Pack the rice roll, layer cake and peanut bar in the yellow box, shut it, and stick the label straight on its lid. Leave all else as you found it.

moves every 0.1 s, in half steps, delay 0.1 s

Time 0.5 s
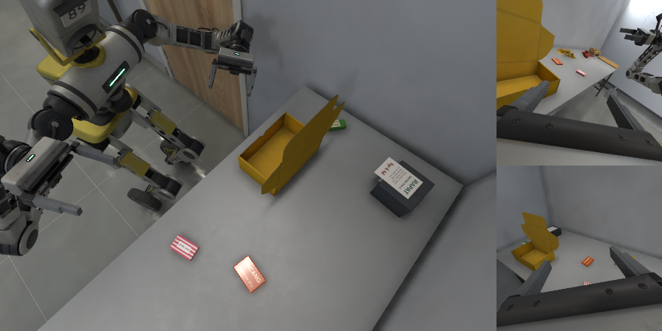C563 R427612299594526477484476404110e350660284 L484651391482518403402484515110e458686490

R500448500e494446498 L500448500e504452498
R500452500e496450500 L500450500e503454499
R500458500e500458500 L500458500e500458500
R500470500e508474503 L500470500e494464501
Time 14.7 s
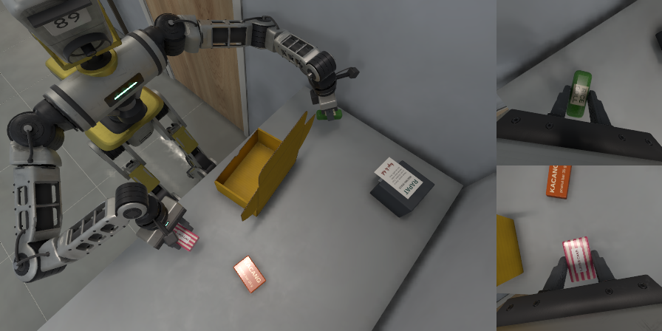C563 R455676287526595484448500415045e381653269 L564677388534594499499500400033e510644448

R554432553500508500500e579416506 L402466475501536503500
R544444542500508500500e563426509 L405474456501534503500
R533458533e543444511 L410480440499532502500
R518478516501502498500e522470507 L418484428500530500500
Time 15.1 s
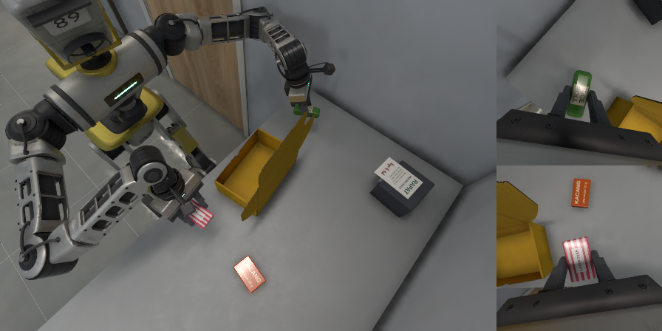C563 R467661298525595482443499418045e398635270 L543669383532594491474500404033e508642454

L421490423502530501500e519502444
R500502500 L428496416501528503500e519488436
L434498413499524502500e518478435
R500502500 L442526420500522500500e512498437
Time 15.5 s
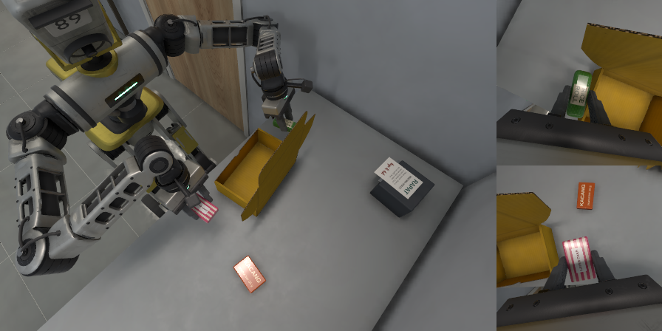C563 R469658300525595482442500419045e400631271 L526667367530594485453500412033e512642442

L453548432500518500500
R500498500 L472576458499510502500
L489592484
L498586499
